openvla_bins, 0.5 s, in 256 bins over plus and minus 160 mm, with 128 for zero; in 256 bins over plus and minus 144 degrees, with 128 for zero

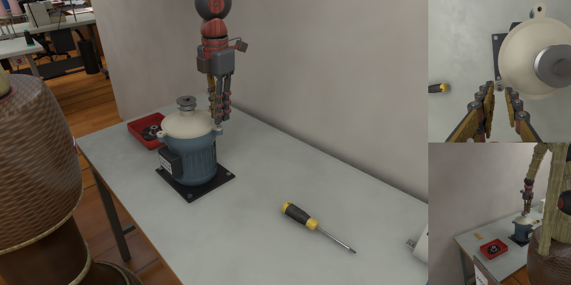R 11 -80 815, 5 83 55, -60 -42 68, 19. Base. Camera 623, -5 -83 -55

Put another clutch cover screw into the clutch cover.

145 71 185 126 100 109 47 128 128 128
